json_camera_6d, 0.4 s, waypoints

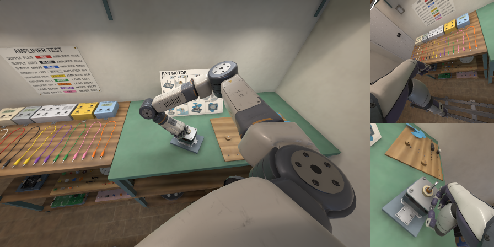R -31 63 667, 10 66 74, 97 9 -21, 5, tips 17 33 106, 19 61 108, 7 44 71, -10 41 61, -22 40 55. L -518 190 130, 0 69 73, 59 59 -55, 96, tips 15 12 123, 21 -106 124, 4 -106 125, -13 -107 122, -28 -104 102. Base. Camera 611, 0 -69 -73
{"right": {"position": [-0.031, 0.063, 0.667], "rotation": [0.203, -0.744, 0.636, 0.974, 0.088, -0.208], "gripper": 0.005, "thumb": [0.017, 0.033, 0.106], "index": [0.019, 0.061, 0.108], "middle": [0.007, 0.044, 0.071], "ring": [-0.010, 0.041, 0.061], "little": [-0.022, 0.040, 0.055]}, "left": {"position": [-0.518, 0.190, 0.130], "rotation": [0.807, -0.430, 0.405, 0.590, 0.587, -0.554], "gripper": 0.096, "thumb": [0.015, 0.012, 0.123], "index": [0.021, -0.106, 0.124], "middle": [0.004, -0.106, 0.125], "ring": [-0.013, -0.107, 0.122], "little": [-0.028, -0.104, 0.102]}, "base": [0.000, 0.000, 0.000]}

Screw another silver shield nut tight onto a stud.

{"right": {"position": [-0.031, 0.063, 0.668], "rotation": [0.205, -0.744, 0.636, 0.974, 0.089, -0.210], "gripper": 0.000, "thumb": [0.018, 0.037, 0.106], "index": [0.019, 0.055, 0.108], "middle": [0.007, 0.044, 0.073], "ring": [-0.010, 0.040, 0.066], "little": [-0.021, 0.039, 0.060]}, "left": {"position": [-0.518, 0.190, 0.130], "rotation": [0.807, -0.430, 0.405, 0.590, 0.587, -0.554], "gripper": 0.096, "thumb": [0.015, 0.012, 0.123], "index": [0.021, -0.106, 0.124], "middle": [0.004, -0.106, 0.125], "ring": [-0.013, -0.107, 0.122], "little": [-0.028, -0.104, 0.102]}, "base": [0.000, 0.000, 0.000]}
